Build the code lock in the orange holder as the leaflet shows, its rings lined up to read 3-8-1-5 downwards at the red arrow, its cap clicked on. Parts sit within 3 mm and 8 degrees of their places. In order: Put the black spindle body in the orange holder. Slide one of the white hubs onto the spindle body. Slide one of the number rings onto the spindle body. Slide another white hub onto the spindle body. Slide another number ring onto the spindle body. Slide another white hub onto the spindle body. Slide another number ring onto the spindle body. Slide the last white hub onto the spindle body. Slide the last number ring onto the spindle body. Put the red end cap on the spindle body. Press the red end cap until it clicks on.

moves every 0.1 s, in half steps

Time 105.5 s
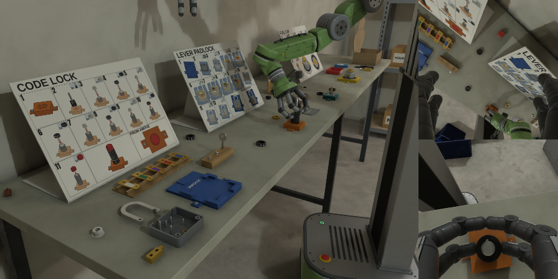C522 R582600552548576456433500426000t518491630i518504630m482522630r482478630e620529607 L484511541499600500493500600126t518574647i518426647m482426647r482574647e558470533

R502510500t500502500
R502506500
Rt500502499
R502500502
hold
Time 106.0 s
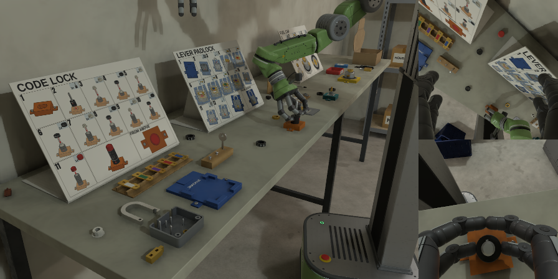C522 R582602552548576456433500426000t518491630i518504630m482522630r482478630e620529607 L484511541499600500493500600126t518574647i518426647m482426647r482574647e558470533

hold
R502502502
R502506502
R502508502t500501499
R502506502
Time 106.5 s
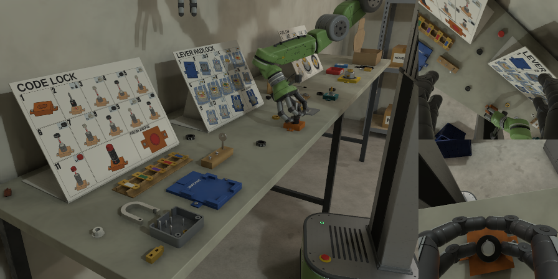C522 R582603552548576456433500426000t518491630i518504630m482522630r482478630e620530607 L484511541499600500493500600126t518574647i518426647m482426647r482574647e558470533

hold
hold
hold
R504500500t500500499i500499499m500498499r500502499
Rt500493501i500508501m500501500r500499500
Rt500485501i500520501m500505500r500495500
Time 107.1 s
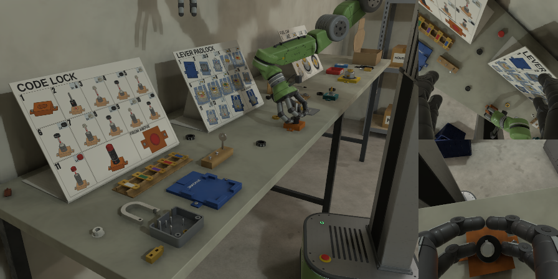C522 R582604552548576456433500426005t518487631i518508631m482523630r482477630e620530606 L484511541499600500493500600126t518574647i518426647m482426647r482574647e558470533

Rt500482501i500524500m500507500r500493500
R502498502t500486500
Rt500493500
Ri500504500
hold
Rt500500499
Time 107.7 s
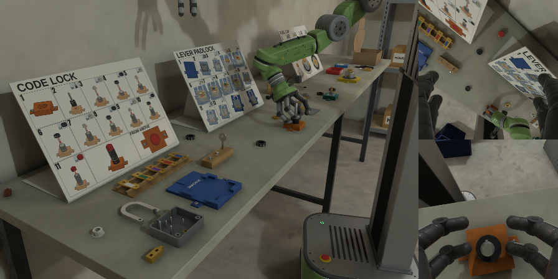C522 R582604552548576456433500426043t518470631i518529630m482529630r482471630e620530606 L484511541499600500493500600126t518574647i518426647m482426647r482574647e558470533

hold
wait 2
R502488502t500504500i500497500m500497500r500503500
R504474502t500503499i500497499m500497499r500503499
R504450500t500502500i500498500m500498500r500502500
R504432500t500501500i500498500m500498500r500502500
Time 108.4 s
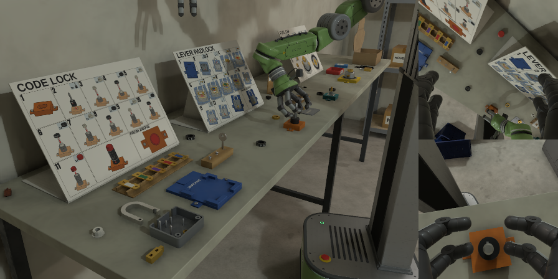C522 R582598552548576456433500426038t518473630i518527630m482527630r482473630e621529607 L484511541499600500493500600126t518574647i518426647m482426647r482574647e558470533

R502424502t500503499i500494498m500494498r500506498
R502430504t500499500i500499500m500499500r500501500
R500450514500504498500t500502500i500496499m500496499r500504499
R498470528500510498500t500499501i500502501m500502501r500498501
R497490556500516498500t500500501i500502501m500502501r500498501
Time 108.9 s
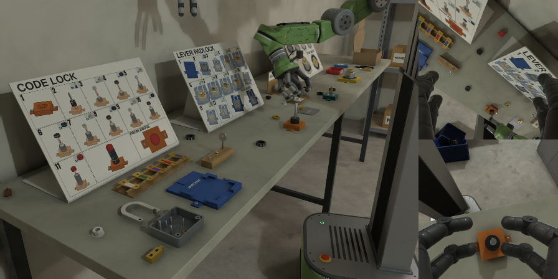C522 R581583556545576454429500430034t518474630i518524630m482524629r482476630e625525610 L484511541499600500493500600126t518574647i518426647m482426647r482574647e558470533

R493502584500524500500
R493512602500530500500
R493518608502532500500
R491522610502534500500
R491520612502536500500
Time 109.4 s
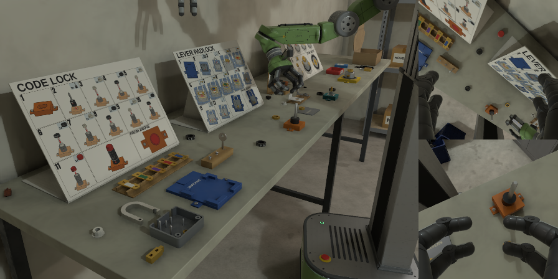C522 R578587583530577443412500453036t518474631i518526630m482526630r482474630e635527620 L484511541499600500493500600126t518574647i518426647m482426647r482574647e558470533

R495514614502536502500
R501508614502536502500
R505500612502536500500
R509492612504538500500
R513484612504538500500
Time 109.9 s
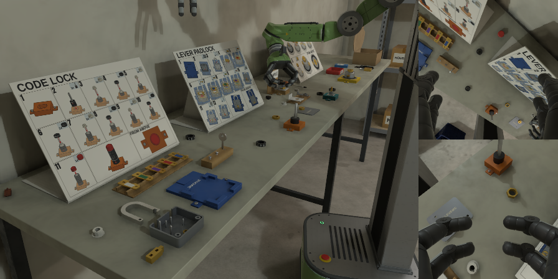C522 R577587613508577437401499487036t518474631i518526630m482526630r482474630e643527626 L484511541499600500493500600126t518574647i518426647m482426647r482574647e558470533

R517476610502538500500
R521470606502538498500
R523466602502538498500
R525464598502538500500
R529464596500538500500
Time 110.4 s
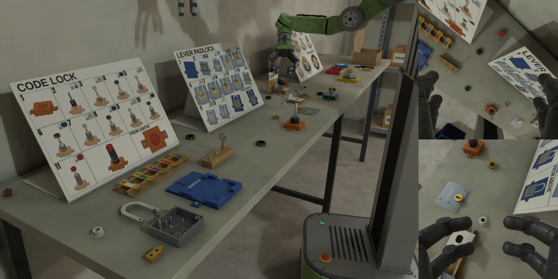C522 R582579641485577438403499522036t518474631i518526630m482526630r482474630e648523628 L484511541499600500493500600126t518574647i518426647m482426647r482574647e558470533

R535474596500538498500
R541484594500538498500
R547498590502538500500
R553510587502540500500
R557524579500540500500
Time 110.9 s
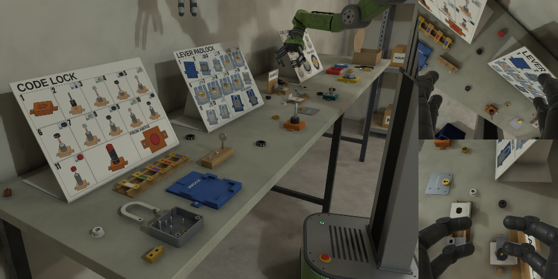C522 R592577663466577446415500552036t518474631i518526630m482526630r482474630e651521630 L484511541499600500493500600126t518574647i518426647m482426647r482574647e558470533

R557536571500538500500
R559546565500538500500
R559552559502538498500
R555554547502536498500
R548550537502534500500
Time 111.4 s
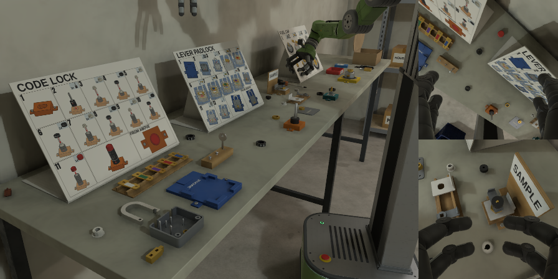C522 R607590681448576461440501580036t518474631i518526630m482526630r482474630e654526632 L484511541499600500493500600126t518574647i518426647m482426647r482574647e558470533

R536538528502526500500
R524524516502516498500
R512512506
R504504502
hold
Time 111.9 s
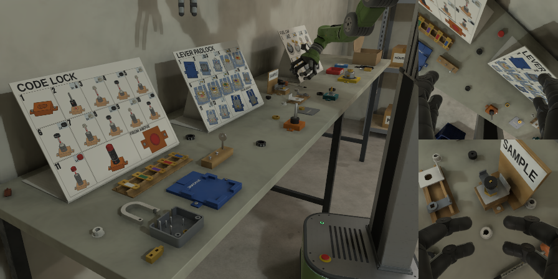C522 R611595685445577467448500586036t518474631i518526630m482526630r482474630e655529631 L484511541499600500493500600126t518574647i518426647m482426647r482574647e558470533

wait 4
R502500498
hold
hold
hold
R496502492500498500500
R490508486502494500500
R482518480502490498500
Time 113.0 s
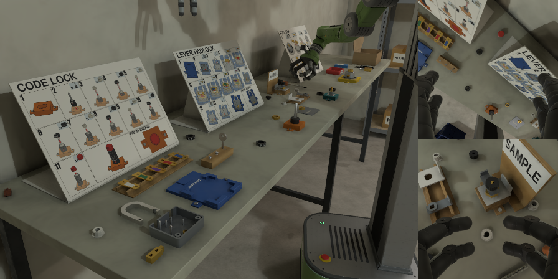C522 R610596684446577466447500585036t518474631i518526630m482526630r482474630e655529631 L484511541499600500493500600126t518574647i518426647m482426647r482574647e558470533

R480526476502486496500
R486536482502486496500
R492538490504490498500
R498530494502494498500
R502520498
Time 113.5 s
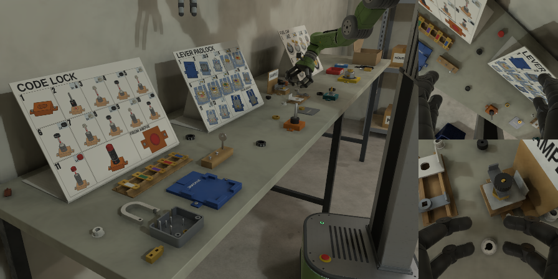C522 R607605680452579462438500579036t518474631i518526630m482526630r482474630e654532632 L484511541499600500493500600126t518574647i518426647m482426647r482574647e558470533

hold
R502502498
hold
hold
R500506500t500504500i500497500m500498500r500502500
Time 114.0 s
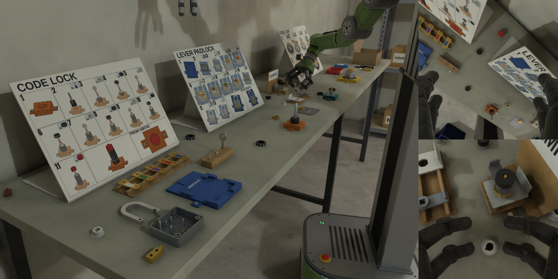C522 R607606680452579462438500579036t518474631i518526630m482526630r482474630e654532632 L484511541499600500493500600126t518574647i518426647m482426647r482574647e558470533

R500514500t500506500i500495500m500495500r500505500
R500518500
R502514498t500503500i500495500m500495500r500505500
R502508500i500495500m500496500r500505500
R502506498t500502500i500495501m500496501
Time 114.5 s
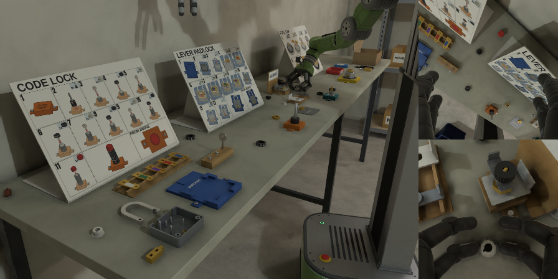C522 R606609680452579462438500579024t518480631i518520630m482520630r482479630e653533633 L484511541499600500493500600126t518574647i518426647m482426647r482574647e558470533

Rt500503500i500495500m500496501r500504501
Rt500503500i500495500m500496501r500504501
Rt500504500i500495500m500496501r500504501
Rt500504500i500495500m500500501r500500501
Rt500504500i500495500m500501500
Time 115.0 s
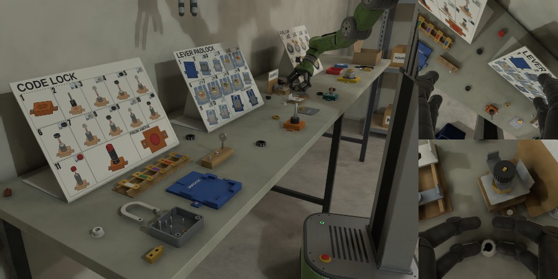C522 R606609680452580463438500579011t518485631i518512631m482517631r482483631e653533633 L484511541499600500493500600126t518574647i518426647m482426647r482574647e558470533

Rt500504500i500495500
Rt500504500i500495500
Rt500504500i500495500
Rt500504500
Rt500504500r500499501
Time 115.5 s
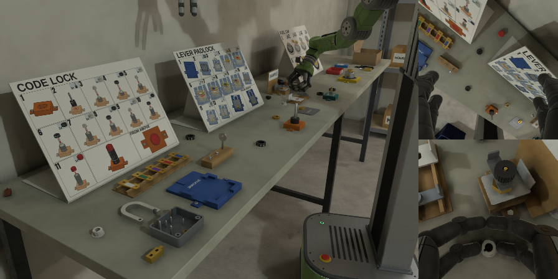C522 R606609680452580463438500579000t518491631i518505631m482518630r482483630e653533633 L484511541499600500493500600126t518574647i518426647m482426647r482574647e558470533

hold
Rt500502499r500500501
Rt500501498i500495497m500497500r500503500
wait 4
Rr500503499
hold
R502502496
R502496496
R504486498m500497499
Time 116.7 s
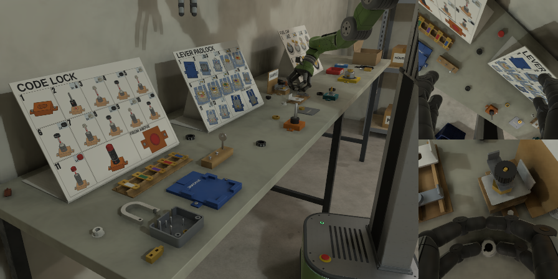C522 R606609680453580463438500579000t518492631i518504631m482517630r482483630e653533633 L484511541499600500493500600126t518574647i518426647m482426647r482574647e558470533

R504472500500498502500i500497498
R504462500500496502500
R504460496498494502500
R502458492498490502500t500501499
R498458486498486500500
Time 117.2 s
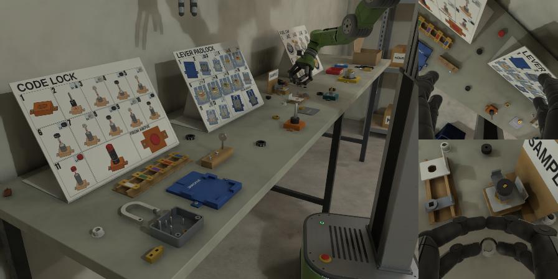C522 R607600679453579460435500576000t518491631i518504631m482517630r482483630e654530632 L484511541499600500493500600126t518574647i518426647m482426647r482574647e558470533

R492456476498480500500
R484452464498474502500
R472452454498470502500
R457456444496466502500
R445464435496464502500
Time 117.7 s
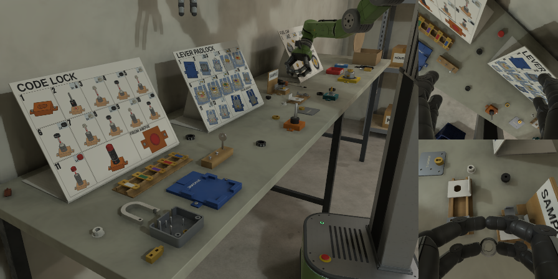C522 R601588669464578450419500558000t518491631i518504630m482517630r482483630e653525630 L484511541499600500493500600126t518574647i518426647m482426647r482574647e558470533

R437470427498464502500i500498498
R435478423498466500500
R435484421500470500500
R435490419500476500500
R435494413500482502500t500501499
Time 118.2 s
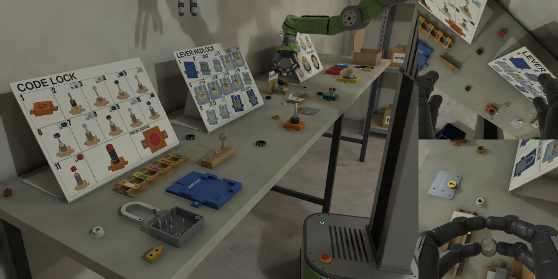C522 R584583648480579442405501533000t518491630i518504630m482517630r482483630e649522629 L484511541499600500493500600126t518574647i518426647m482426647r482574647e558470533

R437498411502486502500
R443500407504488500500
R445500405504492500500
R449500405502496500500
R455500402502502502500
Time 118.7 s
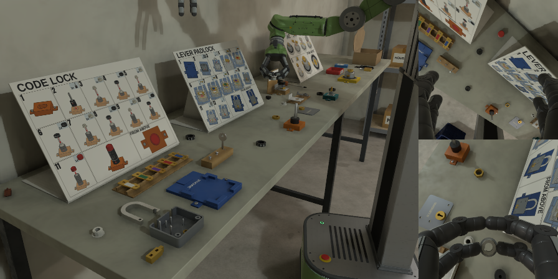C522 R569583623487581443403501523000t518491630i518504630m482517630r482483630e646523626 L484511541499600500493500600126t518574647i518426647m482426647r482574647e558470533

R463500398504510502500
R477498396504520500500
R491492392502530500500
R503490394500534502500
R509490398500536502500
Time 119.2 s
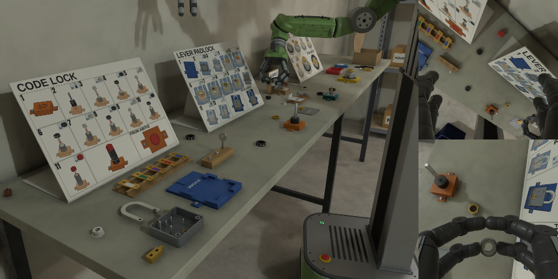C522 R563582596477583449409500541000t518491630i518504630m482517630r482483630e654524621 L484511541499600500493500600126t518574647i518426647m482426647r482574647e558470533

R513490404498538502500
R515490408498540502500
R519494412498540502500
R521494414498538504500
R525496418496536504500
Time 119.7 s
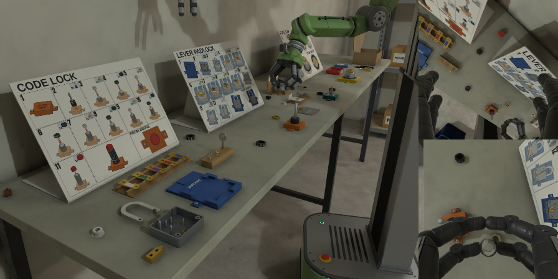C522 R566580574462583459426500568000t518491630i518504630m482517630r482483630e663523624 L484511541499600500493500600126t518574647i518426647m482426647r482574647e558470533

R529500420496536504500
R529504430496534506500
R527510444496528506500
R522516458496520504500
R516520472496514502500
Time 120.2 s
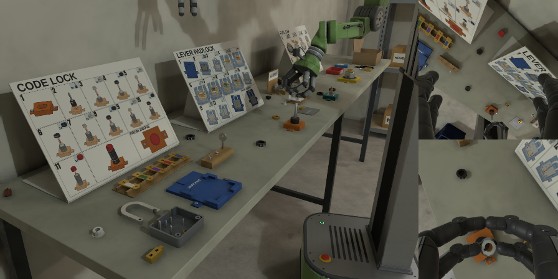C522 R572581556448580471449499586000t518491630i518504630m482517630r482483630e661523626 L484511541499600500493500600126t518574647i518426647m482426647r482574647e558470533

R510518484496508502500
R506514494
R504508500500502500500
hold
hold
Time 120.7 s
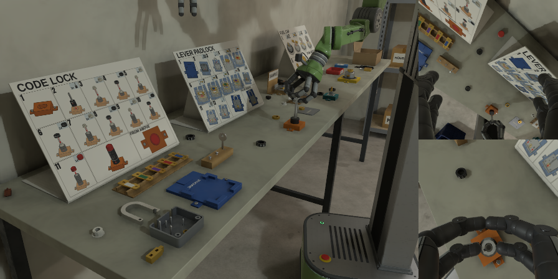C522 R573585553446579473455500589000t518491630i518504630m482517630r482483630e660524626 L484511541499600500493500600126t518574647i518426647m482426647r482574647e558470533

Ri500497499
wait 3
R504502500500502500500
R504504500
R502506502
R502508502
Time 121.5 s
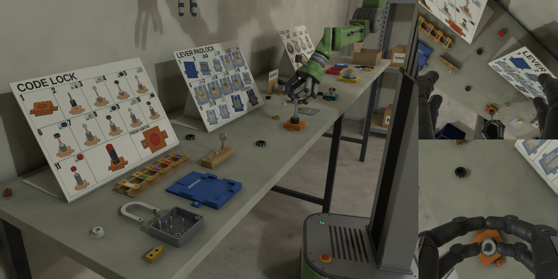C522 R574586553446580473455500589000t518491630i518504630m482517630r482483630e660525626 L484511541499600500493500600126t518574647i518426647m482426647r482574647e558470533

R502510500
R502512500
R502516502
R502520502
R502524500
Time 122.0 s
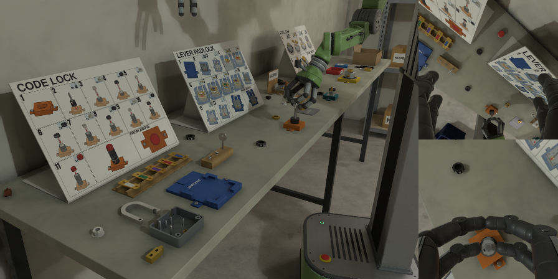C522 R574591553446580473455500589000t518491630i518504630m482517630r482483630e660526625 L484511541499600500493500600126t518574647i518426647m482426647r482574647e558470533

R504528500i500498499
R504530500
R502532500
R502530500
R502522502
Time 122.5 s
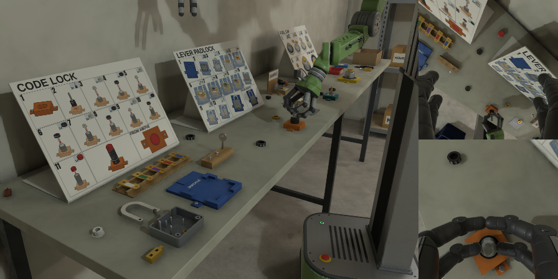C522 R574599553446580473455500590000t518491630i518504630m482517630r482483630e659528624 L484511541499600500493500600126t518574647i518426647m482426647r482574647e558470533

R502510502
R502504500
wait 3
Rt500501499i500499499r500503499
Rt500496500i500505500m500500499r500501500
Rt500488501i500515500m500504500r500496500
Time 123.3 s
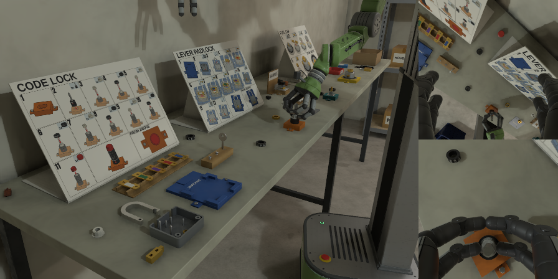C522 R574600553446580473455500589000t518491630i518504630m482517630r482483630e658529624 L484511541499600500493500600126t518574647i518426647m482426647r482574647e558470533

Rt500486502i500519501m500506501r500494501
Rt500490501m500505501r500494501
Rt500496500i500508500m500504501r500495501
Rt500499499
Rt500500499i500500499m500501500r500499500
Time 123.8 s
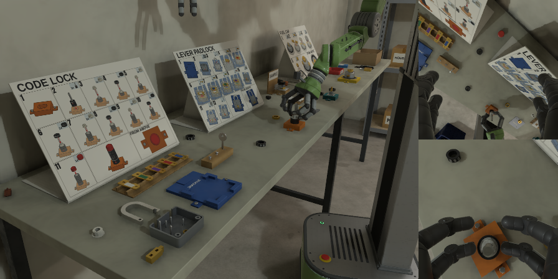C522 R574600553446580473455500589031t518477630i518523630m482523631r482477631e658529624 L484511541499600500493500600126t518574647i518426647m482426647r482574647e558470533

Rr500501500
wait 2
R502488502t500496500i500504501m500504500r500496500
R502476502t500492501i500508501m500507500r500492500
R504454500m500507500
R502438500t500496500
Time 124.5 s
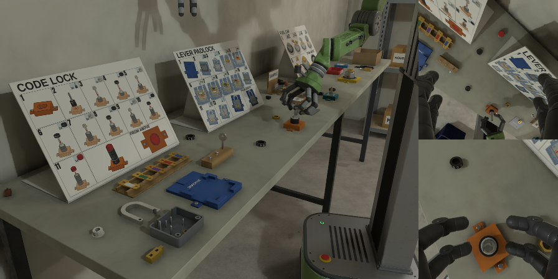C522 R574593553446579473455500589045t518469631i518530631m482530631r482470631e659527625 L484511541499600500493500600126t518574647i518426647m482426647r482574647e558470533

R502434502
R500442508
R492450524502500496500
R484456544504500490500
R477456566506500488500
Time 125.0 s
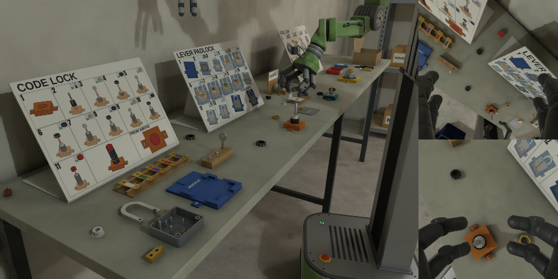C522 R571579560449582474455501589046t518469631i518531631m482531631r482469631e661522626 L484511541499600500493500600126t518574647i518426647m482426647r482574647e558470533

R473454584508500486500
R469454592510500486500
R469456594510500486500
R469458596508500486500
R467458598508500486500
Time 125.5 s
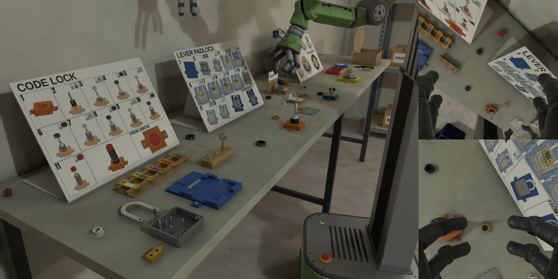C522 R563568585461590479454500589046t518469631i518531631m482531631r482469631e661517623 L484511541499600500493500600126t518574647i518426647m482426647r482574647e558470533

R467458598508500486500
R469460598508500486500
R473464600508500488500
R479468604508500490500
R485474606506500490500
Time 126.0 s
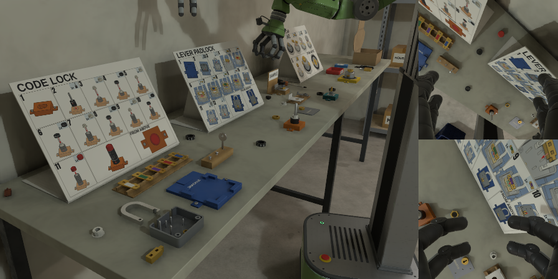C522 R555558612471594484454500589046t518469631i518531631m482531631r482469631e652512621 L484511541499600500493500600126t518574647i518426647m482426647r482574647e558470533

R491478608506500492500
R499486608506498492500
R507492608506498494500
R515500608504500496500
R523510606504500496500
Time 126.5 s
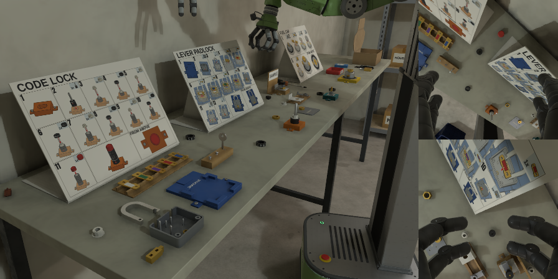C522 R556557641476596487452501588046t518469631i518531631m482531631r482469631e644511625 L484511541499600500493500600126t518574647i518426647m482426647r482574647e558470533

R533518602
R543524598
R549532593
R555538587502500500500
R561542581
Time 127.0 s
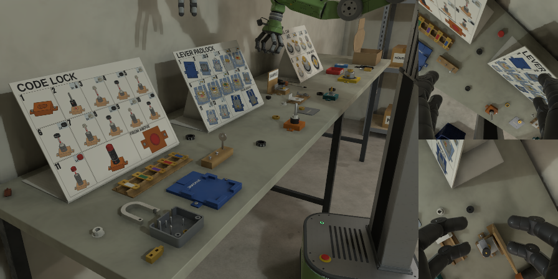C522 R568565666477596487452500588046t518469631i518531631m482531631r482469631e645513629 L484511541499600500493500600126t518574647i518426647m482426647r482574647e558470533

R567542577500500502500
R573542571498500504500
R577540567498498506500
R581538563498498508500
R585536559498500508500
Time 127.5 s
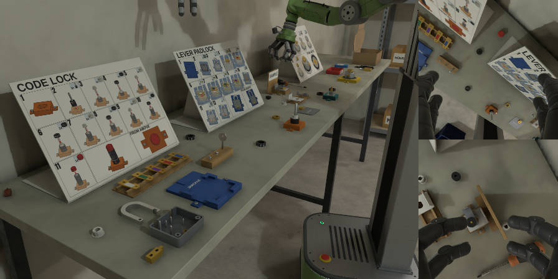C522 R588576685472594484451500587046t518469631i518531631m482531631r482469631e649517631 L484511541499600500493500600126t518574647i518426647m482426647r482574647e558470533

R589536557498500508500
R593534553496500508500
R595532549494500510500
R597530547494500510500
R598530543494498510500
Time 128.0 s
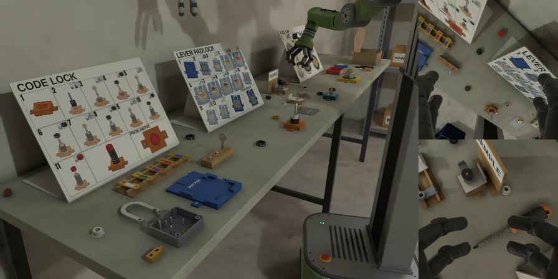C522 R613584699463590478450500587046t518469631i518531631m482531631r482469631e652520636 L484511541499600500493500600126t518574647i518426647m482426647r482574647e558470533

R598528541494498512500
R600526539494500512500
R602524537492500512500
R604524535492498512500
R604524533492498514500
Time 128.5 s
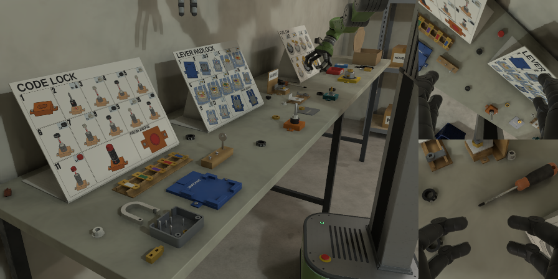C522 R639591709451582471449500586046t518469631i518531631m482531631r482469631e659521651 L484511541499600500493500600126t518574647i518426647m482426647r482574647e558470533

R596520529492500512500
R586516523494500510500
R564512515496498506500
R538506510498500504500
R518502502
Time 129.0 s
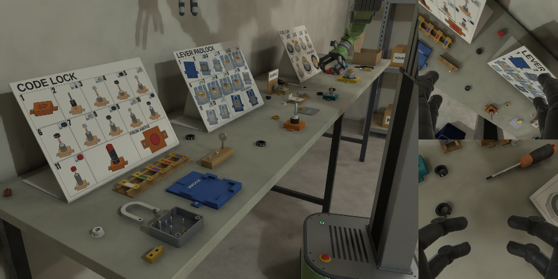C522 R656595714444576467449500586046t518469631i518531631m482531631r482469631e670519666 L484511542499600499493500600126t518574647i518426647m482426647r482574647e558470533

hold
R500498498
hold
R502498498500498500500
R502496496500496498500
